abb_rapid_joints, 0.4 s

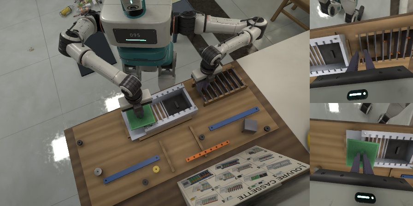R joints 118 -3 -112 67 -55 83 -142, 480 44 130, 0 -2 -100, -41 91 -1, 11. L joints 110 87 -96 134 101 -99 78, 296 339 87, 0 0 -100, -49 87 0, 21. Torso joints 296. Base. Camera 843 216 1006, -43 -11 -89, -10 99 -7
T_ROB_R: MoveAbsJ [118.3,-2.8,-112.0,67.4,-55.0,82.6,-142.4], vmax, fine, tool0;
T_ROB_R: g_MoveTo 10.9;
T_ROB_L: MoveAbsJ [110.4,86.5,-95.7,134.4,101.4,-99.4,77.9], vmax, fine, tool0;
T_ROB_L: g_MoveTo 20.9;
Set_torso [296.5];
Set_base [0.0,0.0,0.0];

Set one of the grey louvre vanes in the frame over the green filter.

T_ROB_R: MoveAbsJ [118.5,-9.8,-111.4,69.3,-53.5,78.9,-139.0], vmax, fine, tool0;
T_ROB_R: g_MoveTo 7.3;
T_ROB_L: MoveAbsJ [110.3,86.2,-95.7,134.4,101.4,-99.4,78.1], vmax, fine, tool0;
Set_base [-0.2,0.0,0.0];
